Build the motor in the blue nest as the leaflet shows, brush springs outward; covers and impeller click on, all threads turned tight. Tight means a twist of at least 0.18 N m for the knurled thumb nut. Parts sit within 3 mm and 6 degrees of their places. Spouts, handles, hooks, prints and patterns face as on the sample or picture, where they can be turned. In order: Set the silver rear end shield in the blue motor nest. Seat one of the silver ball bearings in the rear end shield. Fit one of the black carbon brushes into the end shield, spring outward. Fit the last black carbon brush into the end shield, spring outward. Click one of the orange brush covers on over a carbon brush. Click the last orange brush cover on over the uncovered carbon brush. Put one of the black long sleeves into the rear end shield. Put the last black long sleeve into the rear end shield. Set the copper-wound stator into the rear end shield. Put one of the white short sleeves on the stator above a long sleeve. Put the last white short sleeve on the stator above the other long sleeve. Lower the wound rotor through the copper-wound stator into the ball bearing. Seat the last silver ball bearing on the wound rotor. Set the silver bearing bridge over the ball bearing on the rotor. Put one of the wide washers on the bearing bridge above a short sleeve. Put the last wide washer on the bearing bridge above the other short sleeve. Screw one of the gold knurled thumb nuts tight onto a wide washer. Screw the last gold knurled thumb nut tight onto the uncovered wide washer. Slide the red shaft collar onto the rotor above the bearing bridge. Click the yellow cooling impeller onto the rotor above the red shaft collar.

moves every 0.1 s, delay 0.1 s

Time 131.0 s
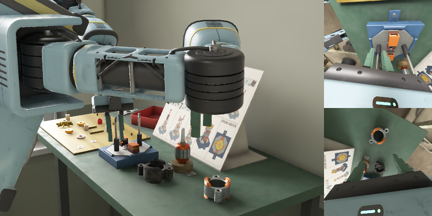C515 R524587507501600501459501409079e521539430 L466611554509595470595501530021e421521624

R509503492500535500500 L500452501e486471501
R512513490500545500500 L497452504501502500500e482476505
R514524489500550500500 L493461511502505501500
R514537489500550500500 L487477526504510501500
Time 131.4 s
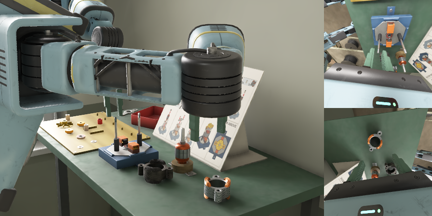C515 R530593503501600501413501452079e519540426 L464590556507596472596501527021e413509626

R513546490500547500500 L481490541505515501500
R509544492500536500500 L475498551507519502500e466503522
R506534495500523499500 L473501556508521501500e462502521
R503519498500511499500 L472501558508522500500e460504519
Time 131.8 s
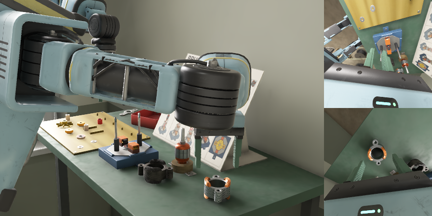C515 R534610499501600500400501503079e517545424 L455587576500598479600500501021e399510635

R501508500 L472501558509522500500e458505518
L472501558509522499500e458505514
R499500500500500500500 L473501558509522499500e455506513
L474501556508522498500e455508510
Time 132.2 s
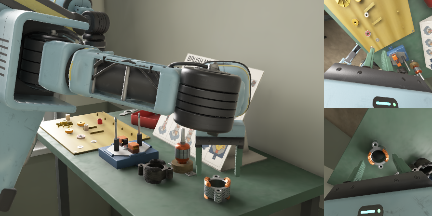C515 R534612499501600500400501507079e517545424 L443587600497600491595501469021e380512642

L477500552507520498500e458508507
L483500540506515498500
L489500525504509499500
L495500512502504500500
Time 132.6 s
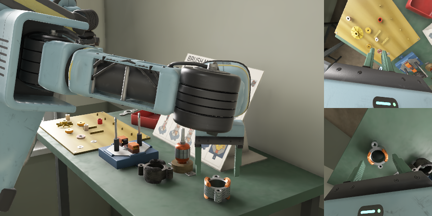C515 R534612499501600500400501507079e517545424 L435587617499600499586501448021e365516644

L499500504501501500500
hold
hold
R501504500
R501509500
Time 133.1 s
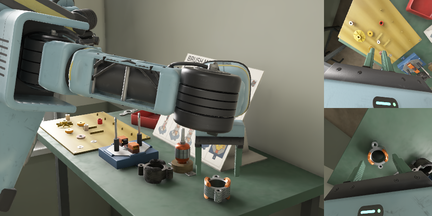C515 R534612499501600500400501507079e517546424 L435587618499600500585501448021e364516644

R500516500
R500519500
R500517500
R500511500
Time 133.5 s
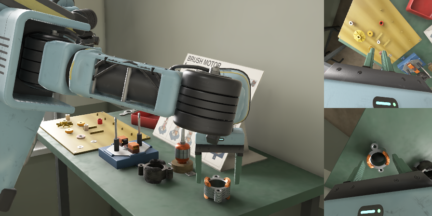C515 R534619499501600500400501507079e518548425 L435587618499600500585501448021e364516644

R500506500
R500502500
hold
R500500500500500500472
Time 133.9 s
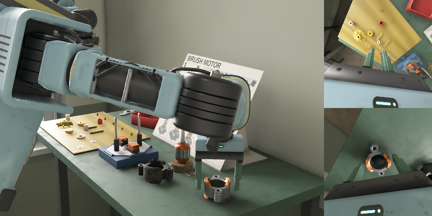C515 R534621499501600500400501507079e518548426 L435587618499600500585501448021e364516644

hold
hold
hold
hold
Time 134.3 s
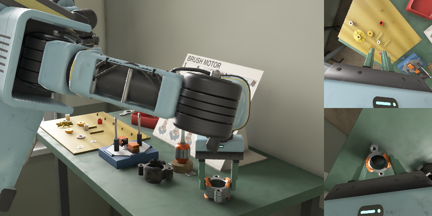C515 R534621499501600500400501507063e518548425 L435587618499600500585501448021e364516644

hold
R500494500
R499485500500499500500
R497470503500497500500
R494456507500493500500e502485501
R485448516500483500500
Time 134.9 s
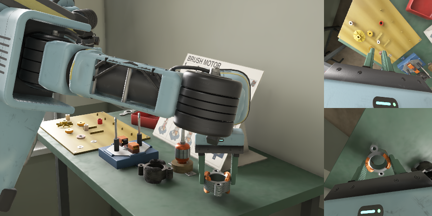C515 R533613500501600500400501503063e518545425 L435587618499600500585501448021e364516644

R475447526500473500500
R467449534500464500500
R463453539500459500500
R461464541500457500500e517487546
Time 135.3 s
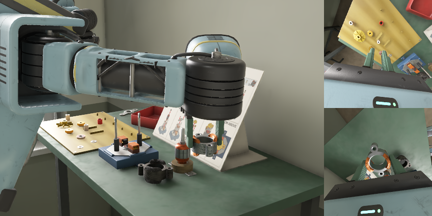C515 R522591511501600501408501462063e523540436 L435587618499600500585501448021e364516644

R460476541500457500500e514489551
R460488540500458500500e511494552
R461495541500458500500e508496554
R461500540500458500500e504501557
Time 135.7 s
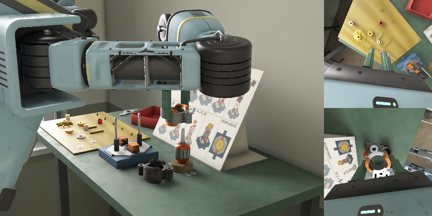C515 R507583527501600501442502419063e528537453 L435587618499600500585501448021e364516644

R461498541500458500500e500500558
R461498541500458500500e496499557
R462498540500459500500e491499557 L500500500
R464499538500462500500e489499551
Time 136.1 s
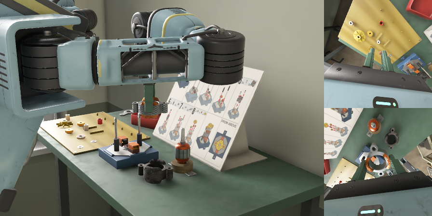C515 R488583547501600501509501400063e527537484 L435587618499600500585501448021e365516644

R468500533500466501500e487499544
R477504523501475500500e489502531
R486509513501485500500e494505516
R494507505e497504507
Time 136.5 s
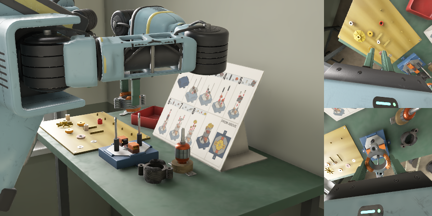C515 R476584559501600501549501413063e523537497 L435588618499600500585501448021e365516644

R499501502e499500502
R500499500500500500500
hold
hold
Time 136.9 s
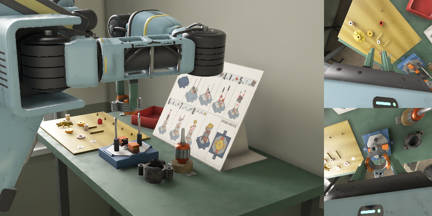C515 R475586560501600502553501415063e522538499 L435588618499600500585501448021e364516644

R501501500
R501504500
R501509500
R500511500
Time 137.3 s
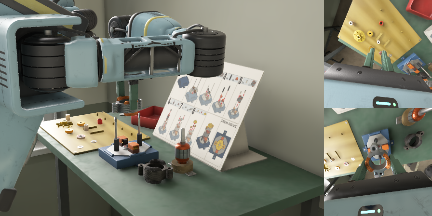C515 R475588560501600502553501415063e522539498 L435587618499600500585501448021e364516644

R500510500
R499506500500499501500
hold
R500499500500500500500
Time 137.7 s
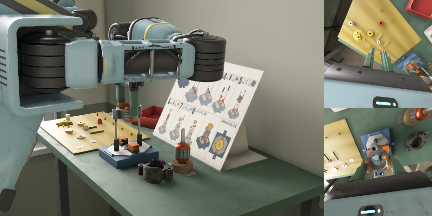C515 R475592560500600502554501416063e522541498 L435587618499600500585501448021e364516644

hold
hold
R500501500
R500504500
R500510499
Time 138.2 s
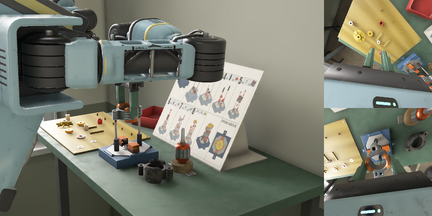C515 R475592560500600502554501416063e522542498 L435587618499600500585501448021e364516644

R500515499
R500519500
R500520500
R500519500
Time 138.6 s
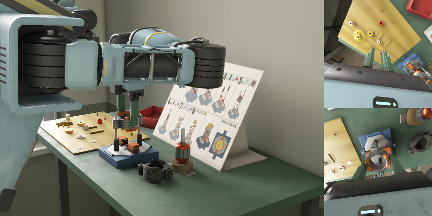C515 R475600560500600502554501416063e522545498 L435587618499600500585501448021e364516644

R500516500
R500511500
R499507500
hold
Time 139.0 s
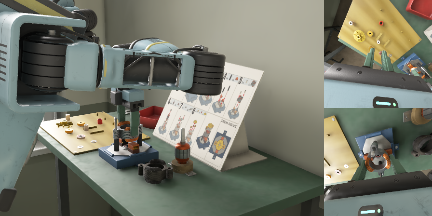C515 R475607560500600501554501416063e522550498 L435587618499600500585501448021e364516644

hold
hold
R500501500500500500512
hold
hold
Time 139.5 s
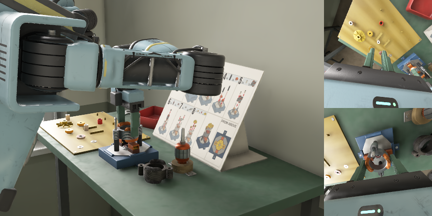C515 R475607560500600501554501416075e521550498 L435587618499600500585501448021e364516644

hold
L500500501500501500505
L499500501
R500496499 L494502506500502500500
R500489499 L487506515500506500500
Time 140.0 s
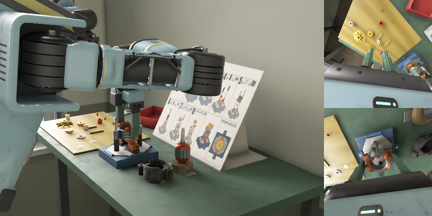C515 R475607560500600501554501416075e521550498 L435588619499600500585501447026e364516644

R501477499 L478515526500510500500
R502464499 L469528535500514500500
R507460493 L464539539500516500500
R516466483 L465546539500516500500
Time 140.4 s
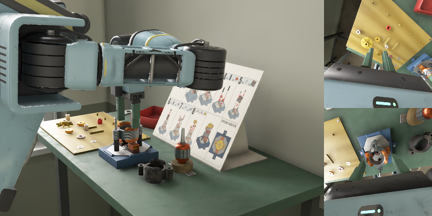C515 R476595560500600502554501416075e523543496 L424596631499600499575501433026e348526644

R526477472e512484464 L472544532501513500500
R533489463 L481535522501509500500
R537497459499501500500 L490523512501505500500e492513498
R538500458 L496511504
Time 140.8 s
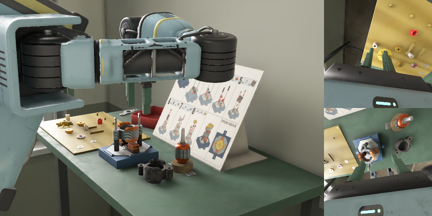C515 R488587547500600502554501416075e528539477 L413613642499600499562500422026e340534643

R538500458e503499440 L499503501
R538499458e498496440 Le500502499
R538501458
R538501459
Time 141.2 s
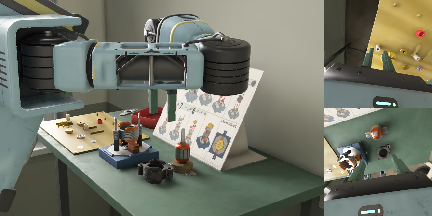C515 R504587528500600501553501415075e528539452 L413615643499600500562501421026e340536643

R537500460
R535500462500501500500
R529500469
R520500479
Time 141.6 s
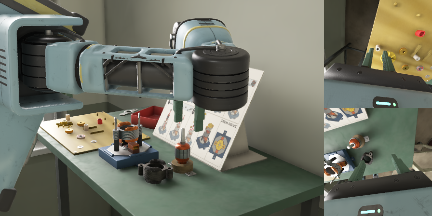C515 R520587511500600501552501415075e522540433 L413615643499600500562501421026e340536643

R511500489
hold
R501500500
hold
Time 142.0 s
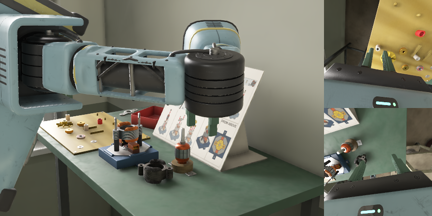C515 R524587507501600501552500415075e521540430 L413615643499600500562501421026e340536643

R500500500
L500502500
L500505500
L500510500
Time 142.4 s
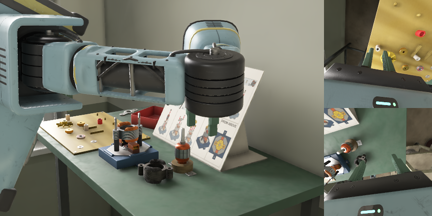C515 R524587507501600501552500415075e521540430 L413615643499600500562501421026e340536643

L500515500
L500516500
L500512500
L500507500
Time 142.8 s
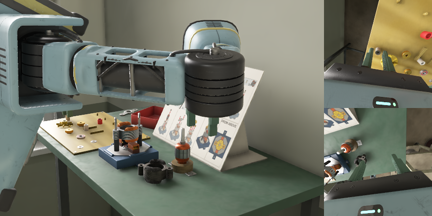C515 R524587507501600501552500415075e521540430 L413621643499600500562501421026e341537644

hold
hold
L500500500499500500484
hold
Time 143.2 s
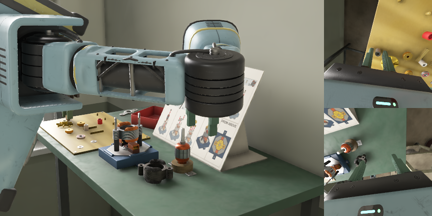C515 R524587507501600501552500415075e521540430 L413622643499600499562500421018e342538644

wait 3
L500500500500500500496
hold
hold
L500493500
L501484499
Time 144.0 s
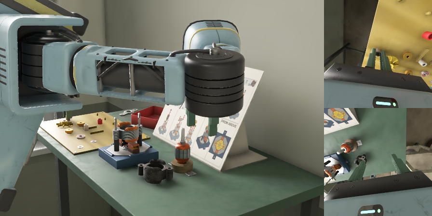C515 R524587507501600501552500415075e521540430 L413622643499600499562500421014e342537644

L504469495
L509457489
Re500500499 L520450478500501500500e512481503
L529449467500502500500e528475505
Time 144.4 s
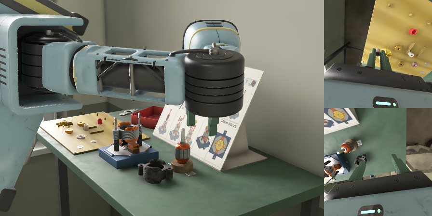C515 R524587507501600501552500415075e521540430 L417605638499600499561500421014e342533644

L536455459
L538466456500501500500
L539481455500502500500
L539492455e557484499
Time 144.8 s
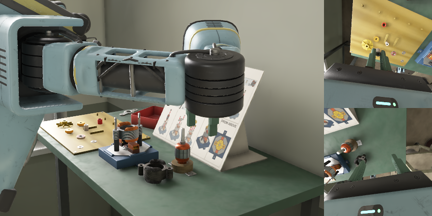C515 R524587507501600501552500415075e521540430 L431590623499600500560501420014e356525646

L540498455499502500500e559486495
L540500455e559490491
L539501455499501499500e557493487
L538500456500502499500e555494483
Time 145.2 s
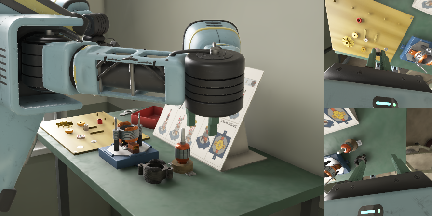C515 R524587507501600501552500415075e521540430 L450590601498600500558501419014e387518642

L539500456e554495479
L539500455500501500500e553497475
L539500455499501500500e551499471
L538501456499502500500
